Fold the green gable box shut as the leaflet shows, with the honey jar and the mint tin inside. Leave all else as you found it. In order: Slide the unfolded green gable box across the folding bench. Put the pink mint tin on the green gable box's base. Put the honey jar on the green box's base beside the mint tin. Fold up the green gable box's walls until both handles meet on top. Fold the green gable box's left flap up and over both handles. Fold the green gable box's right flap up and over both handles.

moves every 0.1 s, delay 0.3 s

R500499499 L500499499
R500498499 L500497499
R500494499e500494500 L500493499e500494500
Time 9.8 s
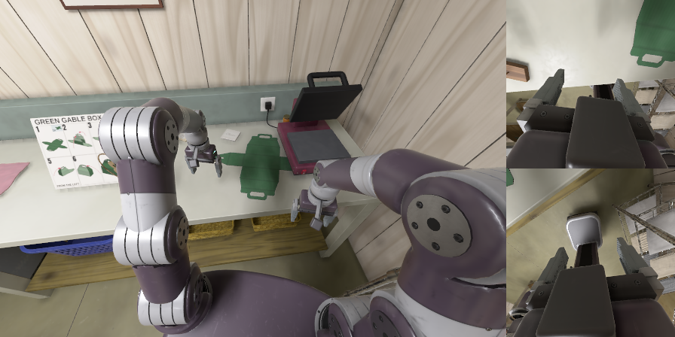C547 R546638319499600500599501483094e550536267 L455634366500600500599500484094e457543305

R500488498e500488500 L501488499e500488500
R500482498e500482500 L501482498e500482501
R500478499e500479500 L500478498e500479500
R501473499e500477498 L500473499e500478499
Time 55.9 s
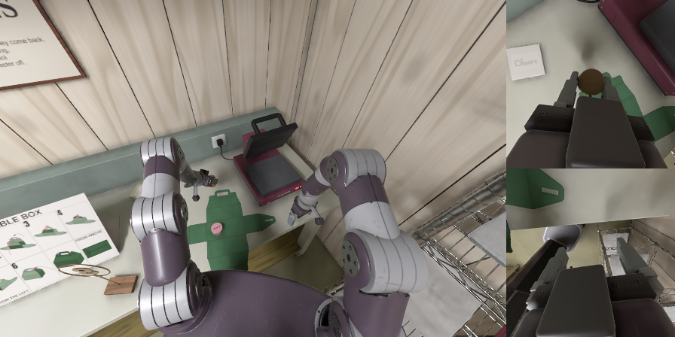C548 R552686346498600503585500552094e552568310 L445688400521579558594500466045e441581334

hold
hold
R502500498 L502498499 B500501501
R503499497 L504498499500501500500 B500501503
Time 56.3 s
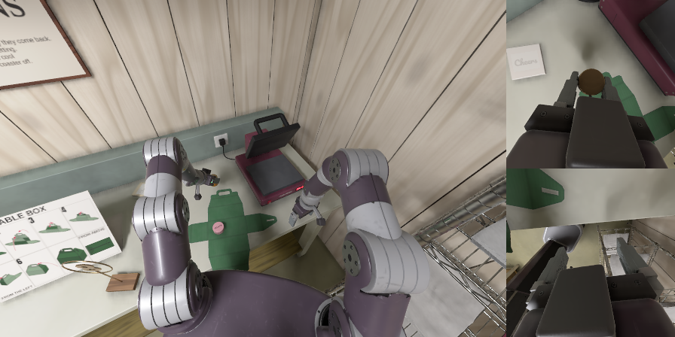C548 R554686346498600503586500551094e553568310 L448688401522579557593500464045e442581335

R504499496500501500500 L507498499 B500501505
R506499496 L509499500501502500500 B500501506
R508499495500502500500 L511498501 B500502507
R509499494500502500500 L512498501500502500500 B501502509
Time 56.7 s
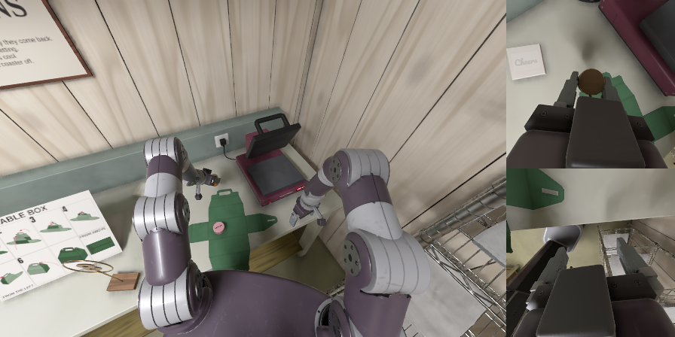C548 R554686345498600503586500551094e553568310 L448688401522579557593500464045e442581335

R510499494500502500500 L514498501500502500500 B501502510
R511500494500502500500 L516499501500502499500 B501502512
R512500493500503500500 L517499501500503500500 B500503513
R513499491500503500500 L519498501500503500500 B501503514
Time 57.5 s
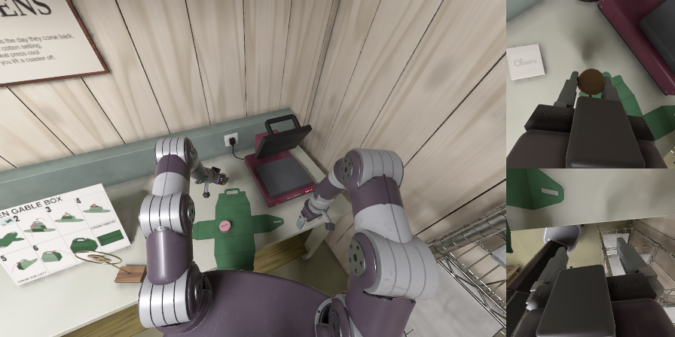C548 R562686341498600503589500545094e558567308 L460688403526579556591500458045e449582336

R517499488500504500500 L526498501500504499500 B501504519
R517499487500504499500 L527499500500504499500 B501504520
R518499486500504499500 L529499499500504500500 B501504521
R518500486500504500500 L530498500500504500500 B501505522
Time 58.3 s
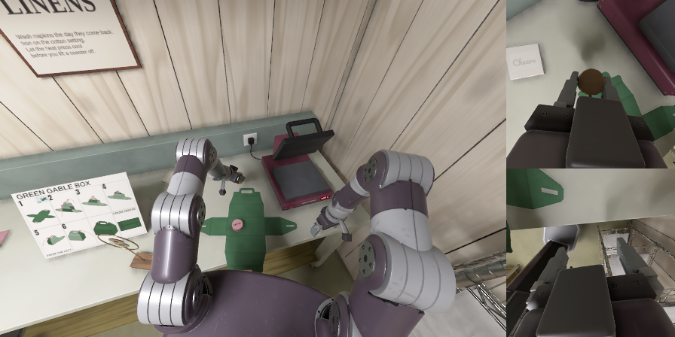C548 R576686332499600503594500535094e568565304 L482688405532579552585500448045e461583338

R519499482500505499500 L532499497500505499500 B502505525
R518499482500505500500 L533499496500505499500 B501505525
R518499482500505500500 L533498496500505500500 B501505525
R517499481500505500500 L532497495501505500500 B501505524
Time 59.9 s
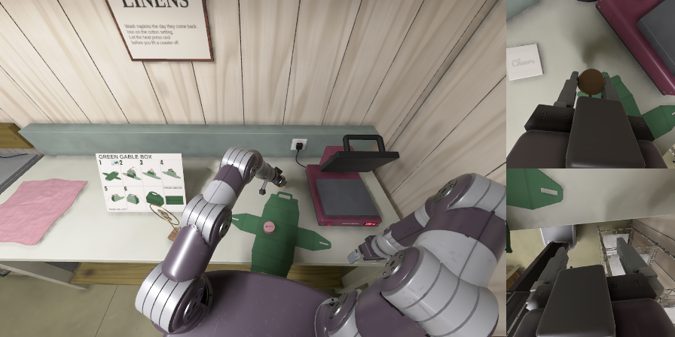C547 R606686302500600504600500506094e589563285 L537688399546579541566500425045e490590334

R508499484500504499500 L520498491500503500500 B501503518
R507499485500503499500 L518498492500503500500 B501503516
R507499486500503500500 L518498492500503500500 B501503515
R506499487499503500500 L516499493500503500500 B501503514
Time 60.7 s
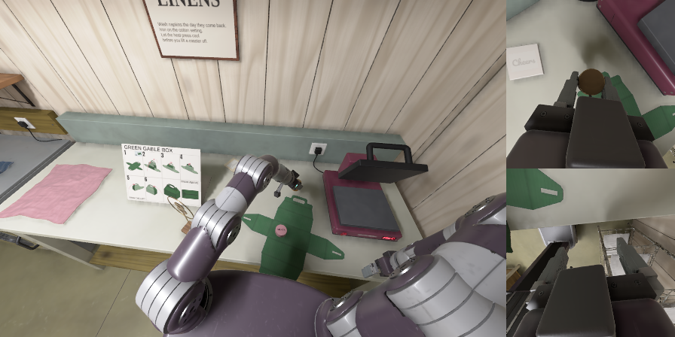C547 R614686289500600504600500496094e595563276 L556688393550579536558500419045e500594330

R503499493500501499500 L508499495 B500501507
R502499494500501499500 L505499496500501500500 B500501506
R501499495500501500500 L503498497 B500501505
L502498497
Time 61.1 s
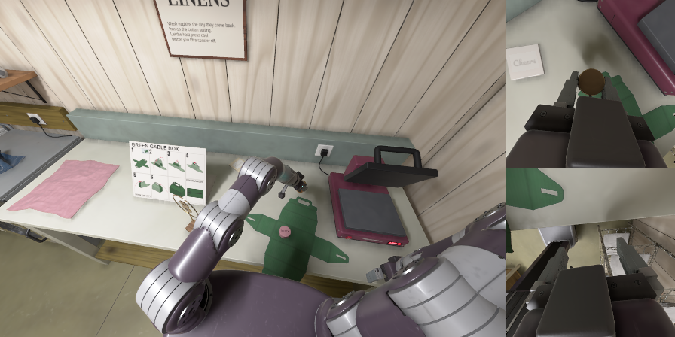C548 R617686285500600503600500492094e597563274 L562688391551579535556500417045e502595329

R499499498
R499499498
hold
hold
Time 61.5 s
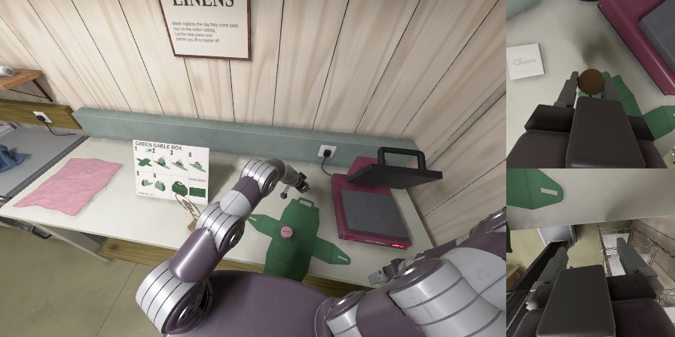C547 R617686283500600503600500491094e598563273 L564688390551579534555500416045e503596328

hold
R495498504500498500500 L498498495500502500500
R491498511500494500500 L499499490500505500500
R485497521500489500500 L499500482500510500500
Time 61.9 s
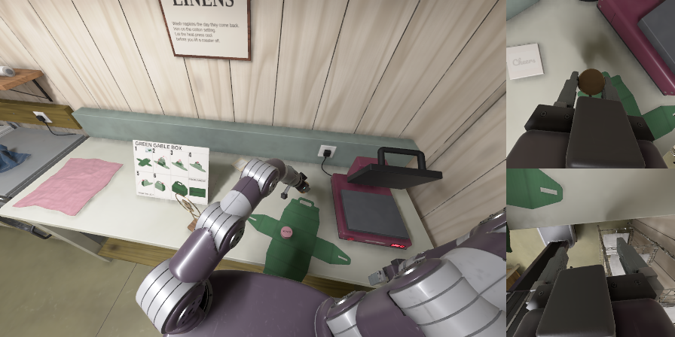C547 R618686283500600503600500491094e598563273 L564688390551579534555500416045e503596328

R479496531500485500500 L499500475500515499500
R473495540501481500500 L499499469500518499500
R469495546501478500500 L498500465500520500500
R470496548501477500500 L498501462500521500500
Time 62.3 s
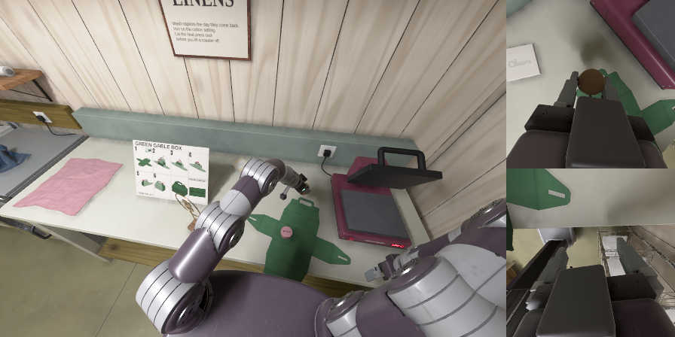C547 R614686288500600503600500500094e595563276 L564688386554579530548501412045e503594328

R472498549501477501500 L499501462499522500500
R475500551500477501500 L498502461499522500500
R478503553500477501500 L497504460500521500500
R481506554501477502500 L495506458500521500500
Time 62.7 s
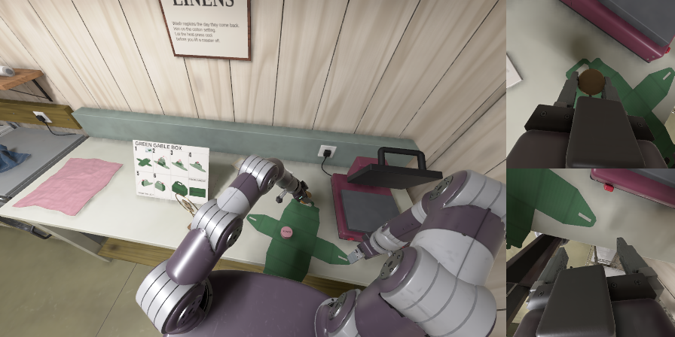C547 R603684307500600503595500531094e586562288 L564688372560579514522501402045e502591327

R483508554501477502500 L493508457500520500500
R484508554501477502500 L491510456499519500500
R485508553501477502500 L491511455499519500500
R486507549501479501500 L491510459500517500500
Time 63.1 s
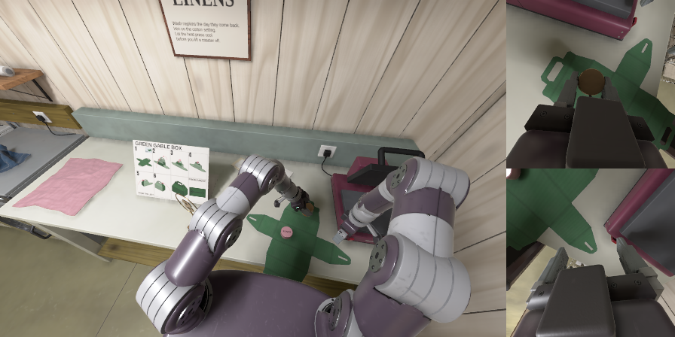C548 R594686330497600501579502561094e579568301 L564690356561579494490501400045e503589326

R488506542501482501500 L492508464500515500500
R491504529501487501500 L493506474499511500500
R494502518501492500500 L496503483499507500500
R497500508501496500500 L497501492500503500500
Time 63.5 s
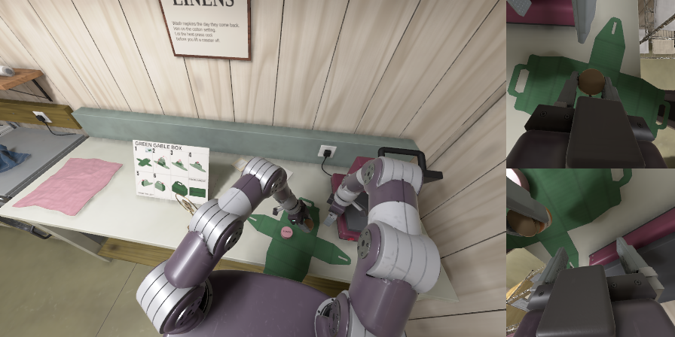C548 R588690353495600499555503583094e574578313 L561695338558579478464501407045e505590323

hold
hold
hold
hold
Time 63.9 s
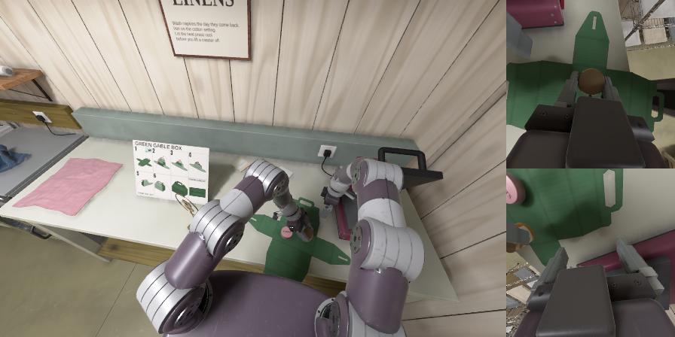C548 R586691362494600499543504590094e573584317 L559697330554579471454500411045e506590322

hold
R497498499 L497499498
hold
R497498498 L497498498
hold
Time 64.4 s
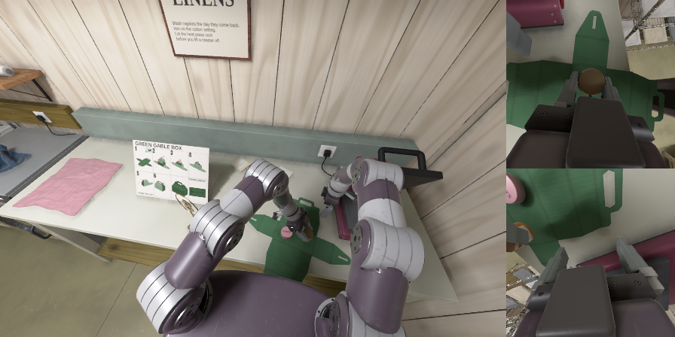C548 R586691362494600499543503590094e573584317 L559697331554579472454500411045e506590322

hold
L499503500
L498507500
L497513500500499499500
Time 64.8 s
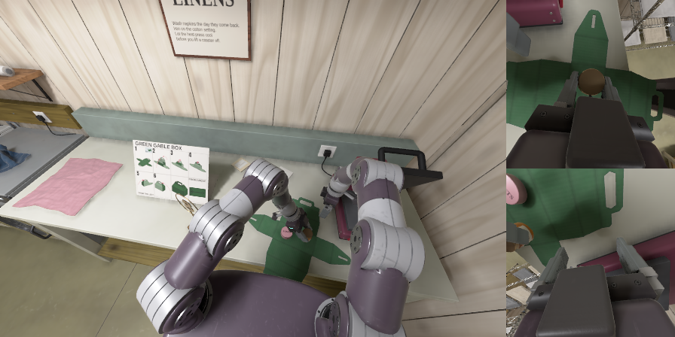C548 R585691362494600499543503590094e572584317 L559697330554579472454500411045e506590322

L498517500
L498518500
R499499499 L498515500
L498510499
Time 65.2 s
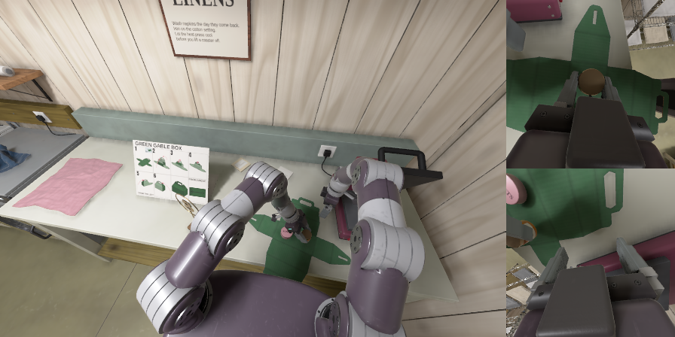C548 R585691362494600499543503590094e572584317 L558702331555578472454500411045e506593323

L499505499500500500524
L498503498
hold
hold
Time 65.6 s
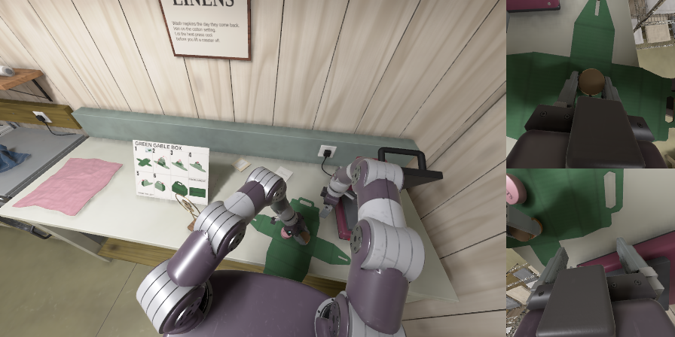C548 R585691362494600499543503590094e572584317 L558708331555578472455500411045e507600324

hold
hold
hold
hold
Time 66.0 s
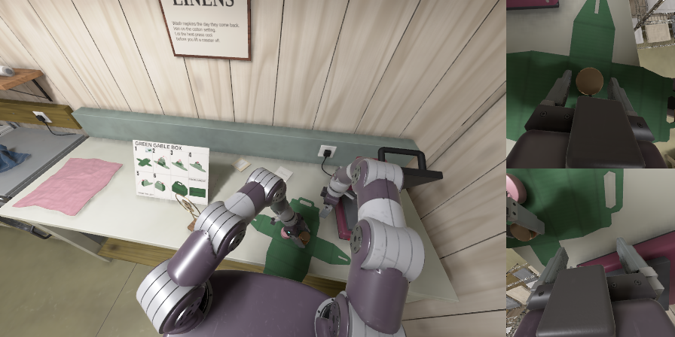C548 R585691362494600499543503590094e572584317 L558709331555578472454500411069e507601324

L498495500
L497490501
L495482501501500500500
L493477500501500502500
L490475501503499506500
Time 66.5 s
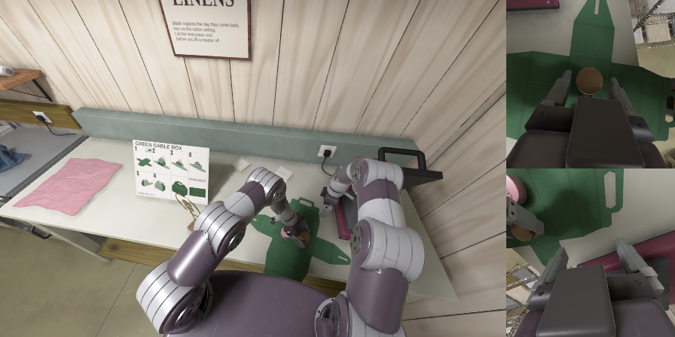C548 R585691362494600499543503590094e572584317 L558708331555578472455500411069e507600324

L487477500505499510524
L484483498507499516500
R498499500 L482489496509499521500
R495503501 L480494491511499523500
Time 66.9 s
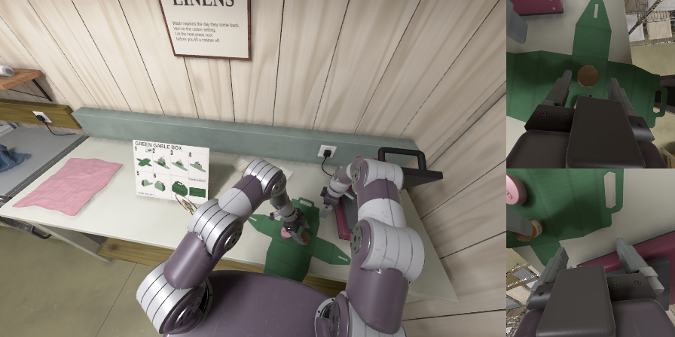C548 R585691362494600499543503590094e573584317 L555698332551582475456500410069e505591323

R491508503 L480499485512499523500
R484514506 L479505475511499520500
R478519508499500500500 L478511465509499516500
R473523510 L478519458506499510500
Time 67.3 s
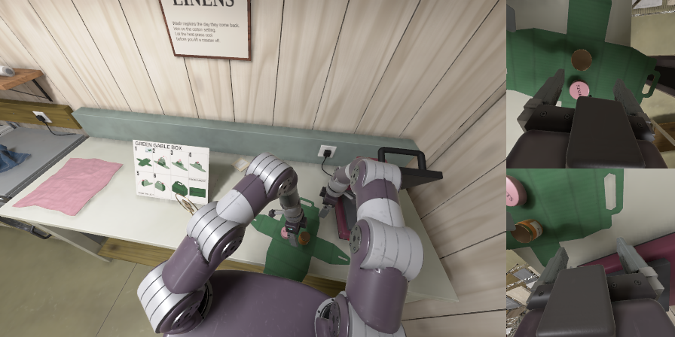C547 R584692362494600499543503590094e572584317 L547694329524596488457500410093e508578315

R472524511 L480523456504500505500
R478519509 L484520464503501501500
R484513506500500500500 L489515476
R487511505 L492513481501500498500
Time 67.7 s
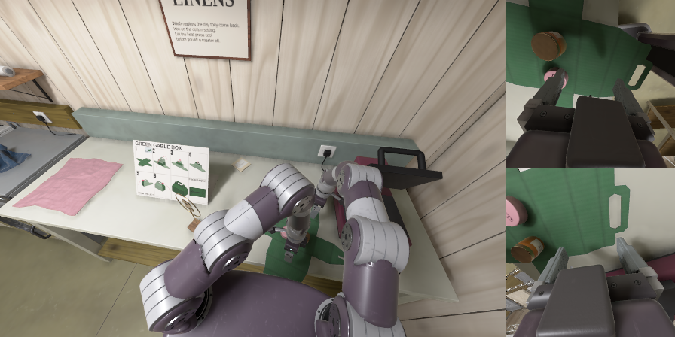C547 R575702367494600498543505590094e567592322 L538701314505600500458502409093e517576304

R489510504 L493511484
R490507503 L493509486499500497500
R493504502 L495505490
L496502494499501499500e488505495
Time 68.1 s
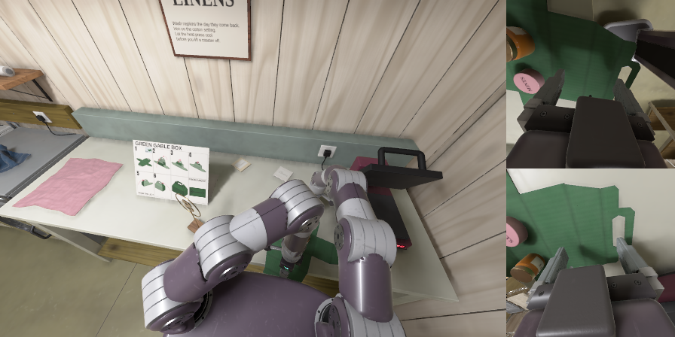C547 R568708370494600497543505590094e563600324 L534708304505600503457505410093e521581297

Le496502501
hold
R499499499
hold
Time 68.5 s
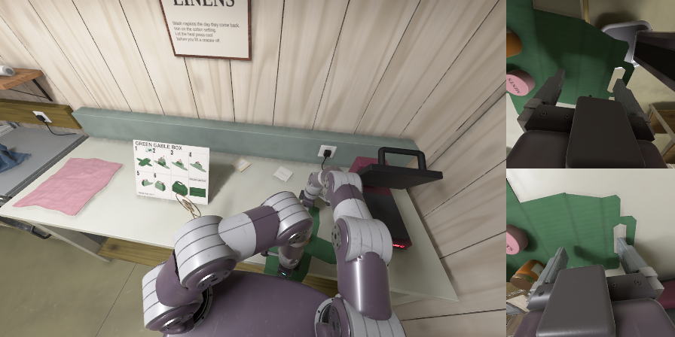C547 R566710371494600497543505590094e562603325 L533710301507600503457506410093e516584292

hold
hold
R500501500 L497502499501499499500
R501505501500501500500 L496506499502499499500
R501508500 L495509499502499499500
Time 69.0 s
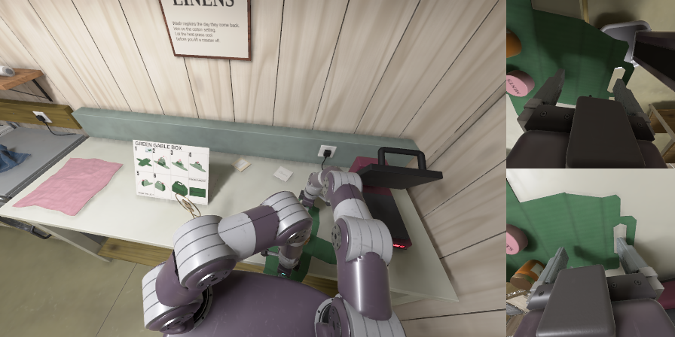C547 R566710371494600497543505590094e561602325 L533710301507600502457505410093e515585292

R501509500501500500500 L496510500502499499500
R500508499 L497509500
R499508497 L499507501
R498504496 L501504503
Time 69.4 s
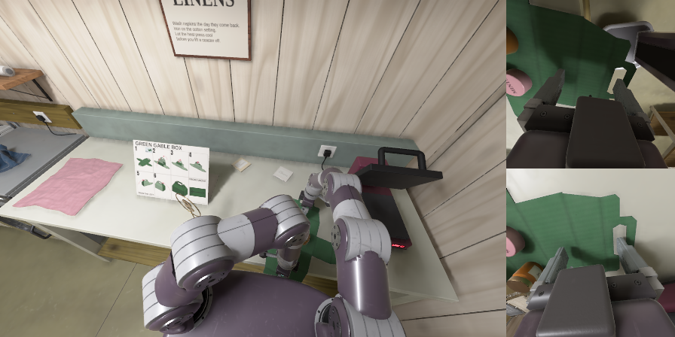C547 R567712371493600497544505590094e562605326 L532713301508600505458508410093e514587291

R496504493 L501502505
R496503491 L502500505
R495502490 L502499504
R495500490 L500498503
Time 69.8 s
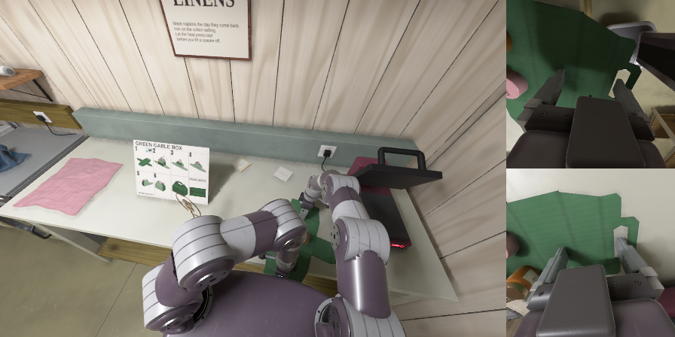C547 R567715372494600499543503590094e562607326 L532716302509599506458509410093e514591292

R495498489 L501495504
R495494489498500501500 L503492505500500499500
R494492489 L504489506
R494489488498500501500 L506486508500500499500
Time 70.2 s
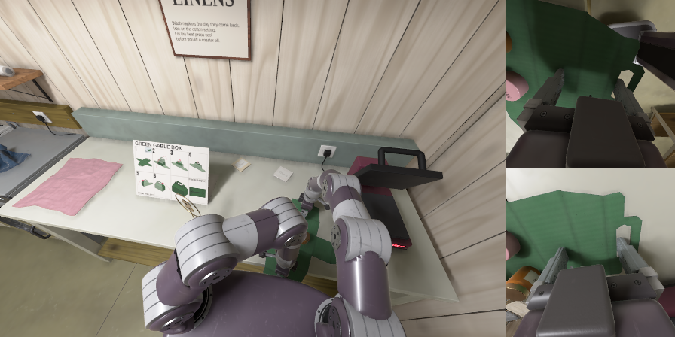C548 R566715370494600501544502590094e561605325 L531716302508600504458507409094e514591293

R493488487498500501500 L507485510500500500500
R493490485 L507485512501499499500
R493493484497500501500 L508487513501499499500
R493496485497500501500 L507490511501499499500
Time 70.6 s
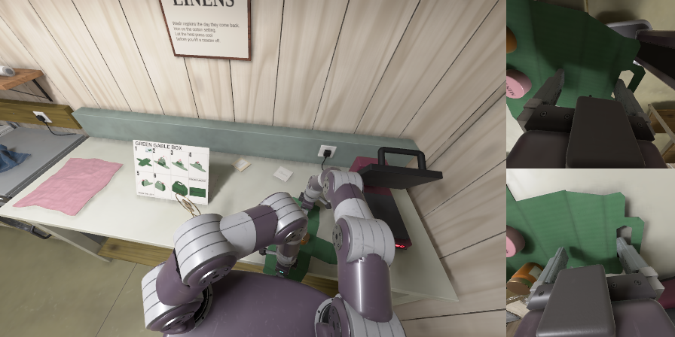C547 R566710370495600503544500590094e561600324 L531713303506600501458504410094e514587295

R494500486 L506493510501499499500
R494501487 L505495509
R494501487496500502500 L505496508502500498500
L504498506502500498500
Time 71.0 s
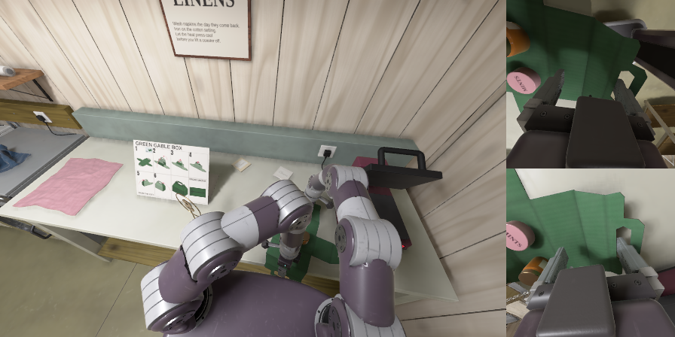C547 R565705368496600505543497590094e560594323 L533707306504600497458499409094e516582299

R496504491 L503499503
R498503496496501501500 L500499498
R501501500 L498497493
R502491504498500501500 L496489490501500499500
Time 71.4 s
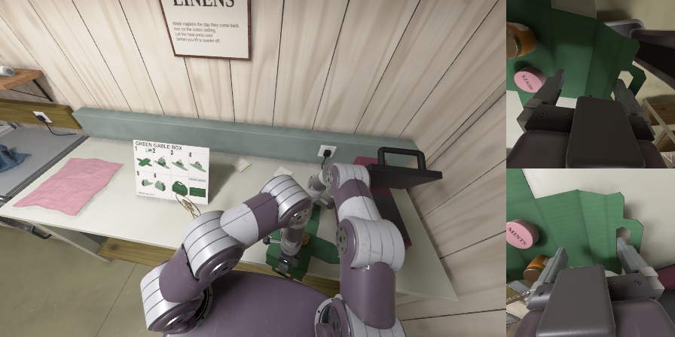C547 R564704367497600506543496590094e560591322 L534705308504600496458498409094e516580300

R504481507500500501500 L494483488500500500500
R510483512502500500500 L490485484498500501500
R515492517503500499500 L485493479497500502500
R519502521503500498500 L482503477496500502500e499501495
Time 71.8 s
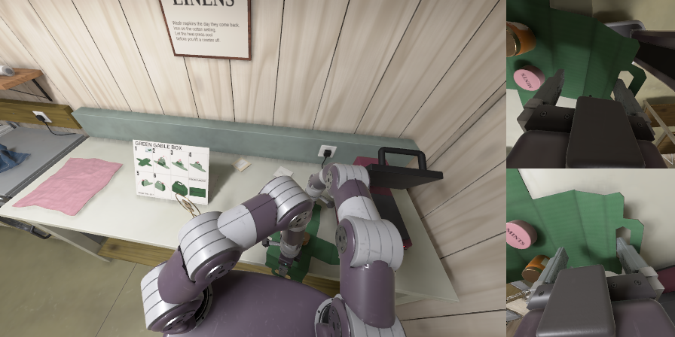C548 R565703367496600503544499590094e560592322 L533703305505600497458499409093e515578297

R520510521503500498500 L482511478
R513520512500500500500 L488520486500500500500
R505526502497500501500 L494527494503500498500
R500524498496500502500 L498524499504500497500
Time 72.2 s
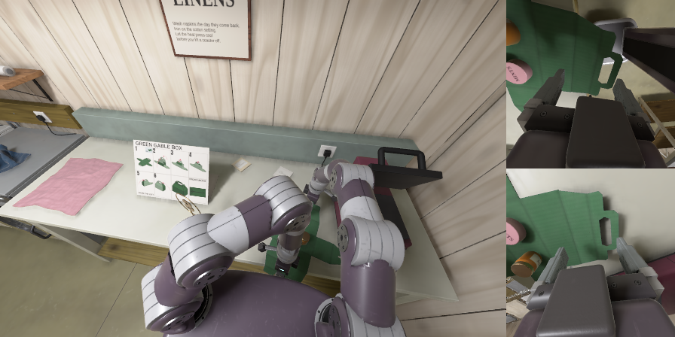C547 R572699375497600507544495590094e563593323 L528700297503600493458495409093e513575294

R498519497497500501500 L499518500504500498500
R498510498 L500509500
R499502499500500500500
R499499499
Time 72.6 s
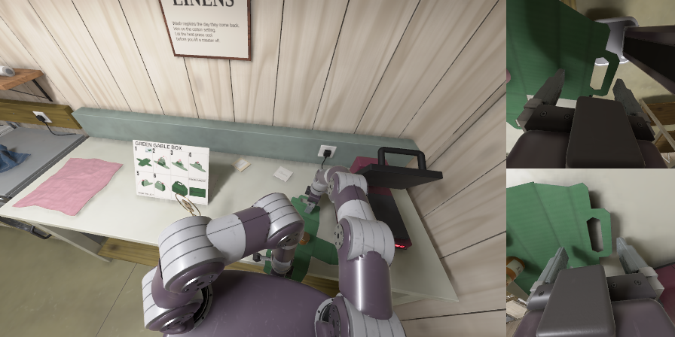C547 R575709377496600503543499590094e566605325 L524710294504600496458498409093e510584290

hold
hold
hold
R499500497 L498500501
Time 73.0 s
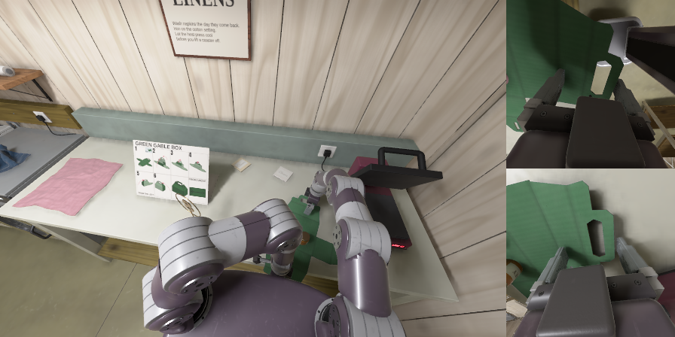C547 R575712377495600502543500590094e566608326 L525713294505600498458500409093e510587289

R500501496500501500500 L497500503
R500501495 L497500505
R499500494 L497499506
R497497493 L499498506
R496494492 L501495505
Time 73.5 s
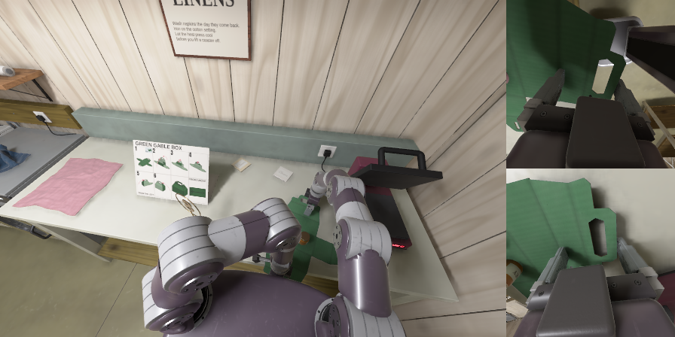C547 R575712376495600502544500590094e566608325 L524713295505600498458500409093e510587290

R495490489 L503491507
R493485487 L504487509
R491481483 L507482514
R489480479 L509479518
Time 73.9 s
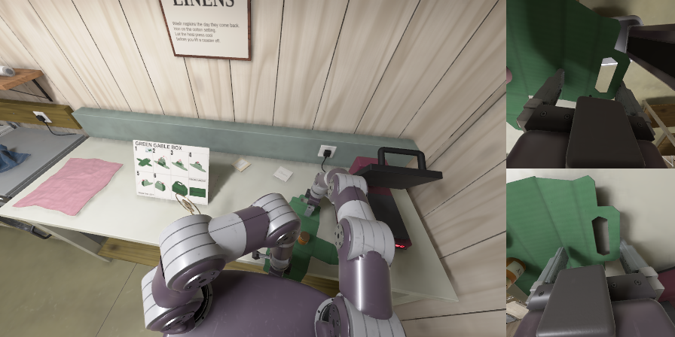C547 R575710375496600503544499590094e566605325 L524711297504600497458499409094e510586292

R488481477 L511479522
R488482476 L511481523
R490486480 L510485520
R493491486 L507490513
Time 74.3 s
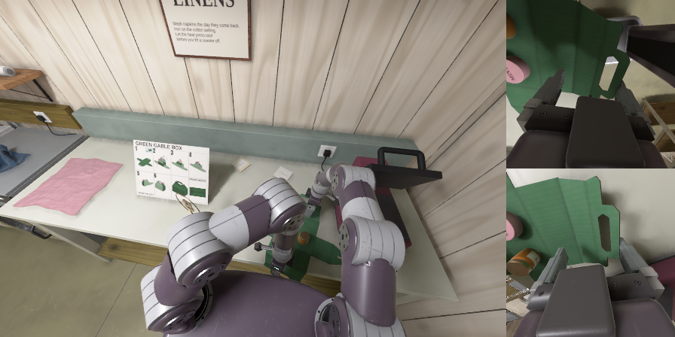C547 R572701369496600504545498589094e565594323 L526703303504600496457498410094e512579297

R499500499 L501501499
R505510512 L494511485
R510519521 L490519477
R512525524 L488524474
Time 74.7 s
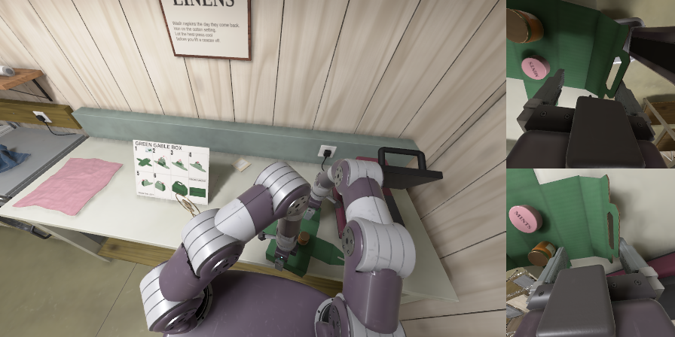C547 R569697362496600503544499590094e563585319 L530698309505600497458499409094e514572301

R511525521 L488523477
R510521515 L488519482
R507513510 L491513488
R504507505 L494508493
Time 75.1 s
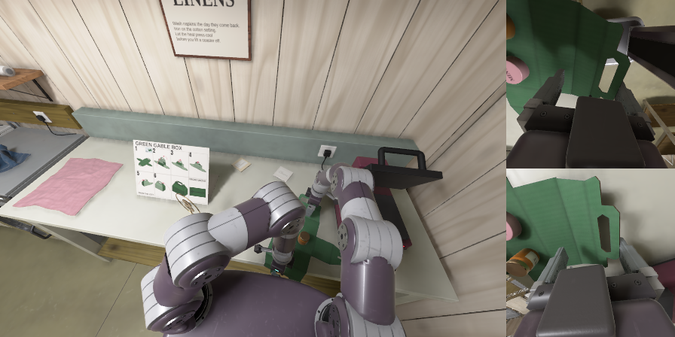C547 R574705372495600502544501590094e565596323 L525707299505600498458500409093e511580295

R502503502
hold
hold
hold
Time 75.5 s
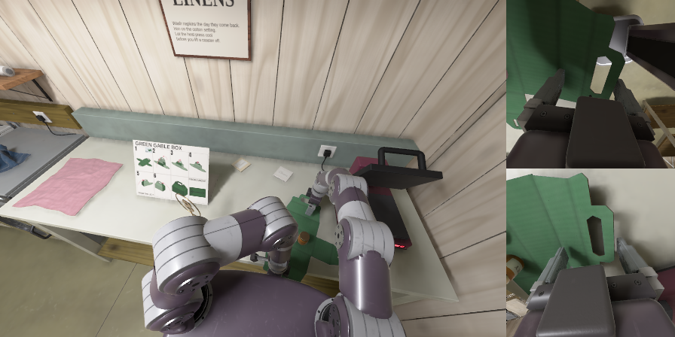C547 R576711376495600502544501590094e567606325 L522712295505600498458500409093e508586290

R497502498499501500500 L500501499
R495505497497501501500 L502501500499501500500
R494506497496500502500 L503501503
R493505496497500502500 L504502504499501500500
R494503494498501501500 L503501504
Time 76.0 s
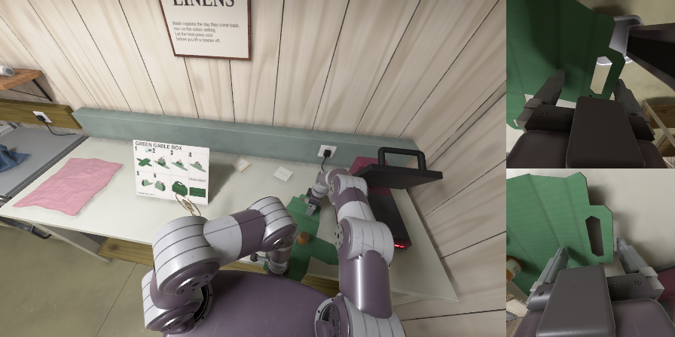C547 R576711376495600501545501589094e567607325 L522712295505600498458500409093e508587290

R495500493 L502498505
R496495494501500500500 L502494505
R495490492 L503489507
R494484490502499500500 L505481510502500499500
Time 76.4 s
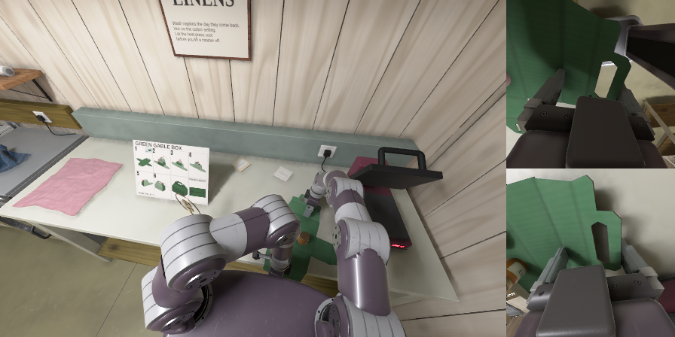C548 R574714374493600497545506589094e566611325 L524713297504600496456498410094e510587292

R493478487503498500500 L506474513504500498500
R492470480500495501500 L508469518505500497500
R490464473496491502500 L510466522505500497486
R490464469494487502500 L511468523502500495500
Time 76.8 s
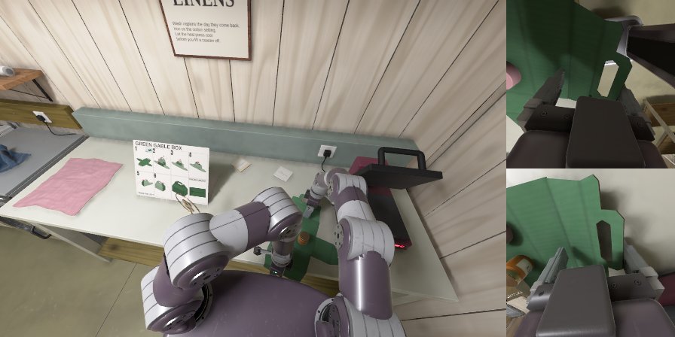C547 R573710372493600499545504589094e566604325 L526708300505600497456499410094e511583295

R491467469493483502500 L511472521498500493469e480482509
R492471469492482502500 L511475520495500491500
R492474472492484501500 L510479518493501490484
R493478474492486501500 L510483518492501489500
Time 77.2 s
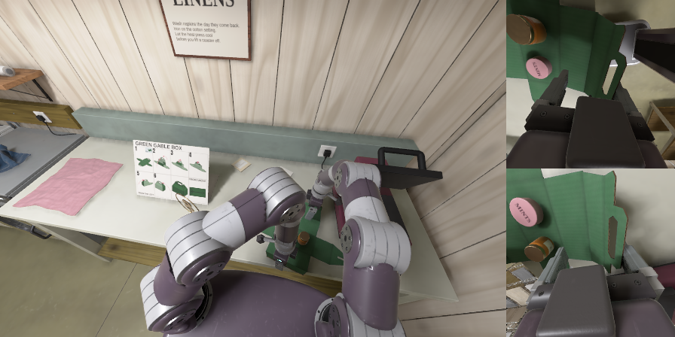C547 R569696362491600496534507594094e564587320 L530695309510600502456506410080e509571298

R493482475492487501500 L510486517491500490491
R492485476492489501500 L511488519492500491500
R492488477493491500500 L511491519494500492497
R493492481494493500500 L509494516496500494500
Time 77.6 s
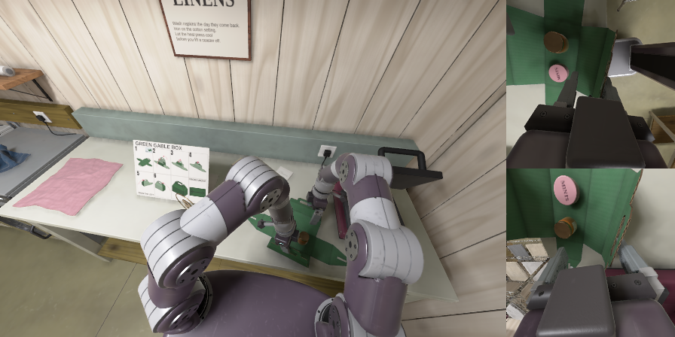C547 R566686350492598483510518598094e562577316 L535686317524597492456503410046e499568301

R495495487496496500500 L506496511498500496500
R497497493497498500500 L503498505
L501499501501500499500
hold
